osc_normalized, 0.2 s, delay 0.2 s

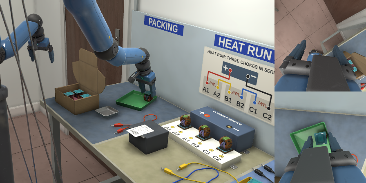R 676 -242 56, 34 -6 -94, -18 -98 0, 54. L 506 301 174, 32 12 -94, 34 -94 0, 94. Base. Camera -819 -928 719, 83 42 -37, 47 -88 5

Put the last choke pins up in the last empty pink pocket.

[0.001, 0.000, 0.002, 0.000, 0.000, 0.000, 0.03, 0.000, 0.000, 0.000, 0.000, 0.000, 0.000, -1.00, 0.000, 0.000, 0.000]
